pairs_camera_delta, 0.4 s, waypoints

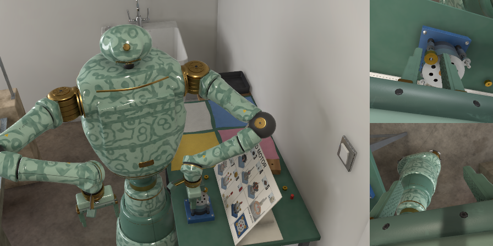R -279 314 1299, 3 77 64, -94 23 -24, 98. L 30 315 1556, 1 77 64, -16 -63 76, 30. Base. Camera 1335, -2 -77 -63

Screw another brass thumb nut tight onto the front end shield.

R: position x=+0 y=+0 z=+0 | L: position x=+0 y=+0 z=-1 rotation rx=+0.0 ry=+0.1 rz=+0.1 grip=-1 | base forward=+0 left=+0 turn_left=+0.0
